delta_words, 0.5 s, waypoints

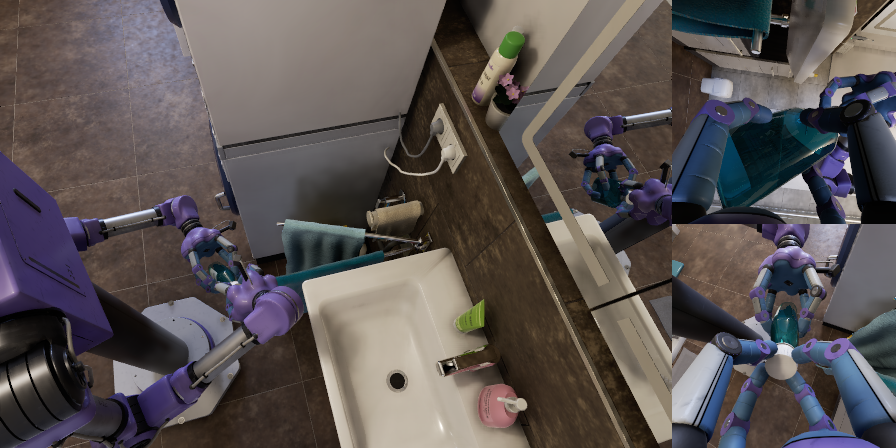R -181 1108 311, -47 79 39, 85 53 -5, 32, tips 0 -25 177, 21 6 175, -11 27 178, -31 -9 179. L -236 1205 365, 59 3 -81, 65 -60 46, 62, tips 0 41 177, 39 5 177, -1 -41 178, -39 -8 177. Camera 1958, 7 91 42, 100 -7 0

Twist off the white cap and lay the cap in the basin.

R right 1 up 2 tipaway 26 ccw 44 tipright 22 close 15t499527483i468492477m511459471r542514473 L left 1 down 1 away 1 tipnear 1 cw 1 close 15t498471485i462475477m522539477r535529478
